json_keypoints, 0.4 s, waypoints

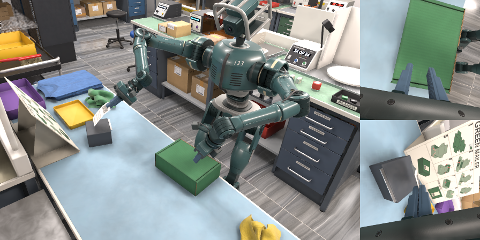R 592 -330 1031, 71 -41 -57, 49 -28 82, 0. L 559 179 993, -3 -42 -91, -100 6 0, 28. Base. Camera 1260 632 1726, -65 -52 -56, -64 76 4
{"right": {"points": [506.2, -280.2, 1099.5, 586.9, -326.8, 1023.2, 596.8, -332.3, 1039.7]}, "left": {"points": [562.4, 229.6, 1101.7, 535.1, 180.5, 992.9, 583.3, 177.5, 992.9]}, "base": [0.0, 0.0, 0.000]}

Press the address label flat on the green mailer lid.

{"right": {"points": [491.4, -224.2, 1099.8, 575.0, -265.4, 1023.5, 585.2, -270.3, 1040.0]}, "left": {"points": [562.3, 229.6, 1101.7, 535.2, 180.5, 992.9, 583.4, 177.5, 993.0]}, "base": [0.1, 0.0, 0.000]}
